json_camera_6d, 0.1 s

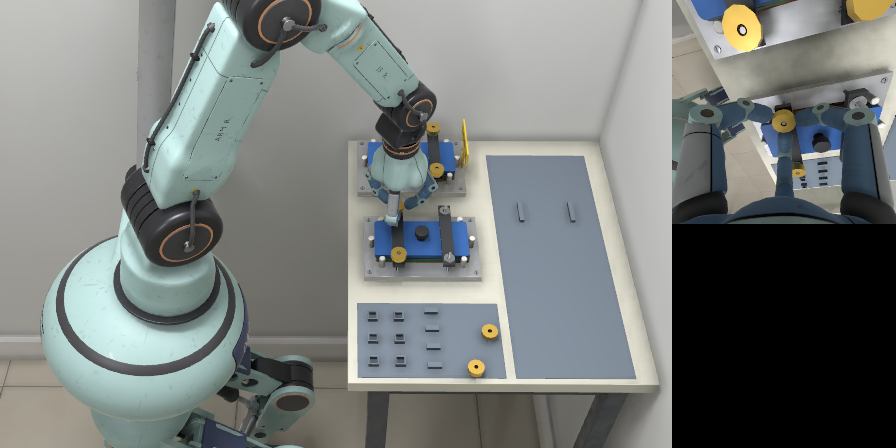R 104 -27 1536, 0 64 77, 73 52 -44, 27, tips 0 -23 132, 15 14 132, -18 12 133. Base. Camera 1209, -1 -64 -77
{"arm": {"position": [0.104, -0.027, 1.536], "rotation": [0.679, -0.567, 0.466, 0.734, 0.520, -0.436], "gripper": 0.027, "thumb": [0.000, -0.023, 0.132], "index": [0.015, 0.014, 0.132], "middle": [-0.018, 0.012, 0.133]}, "base": [0.000, 0.000, 0.000]}

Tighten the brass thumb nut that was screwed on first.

{"arm": {"position": [0.104, -0.028, 1.535], "rotation": [0.666, -0.576, 0.474, 0.746, 0.510, -0.428], "gripper": 0.036, "thumb": [0.000, -0.026, 0.132], "index": [0.022, 0.014, 0.133], "middle": [-0.023, 0.013, 0.133]}, "base": [0.000, 0.000, 0.000]}
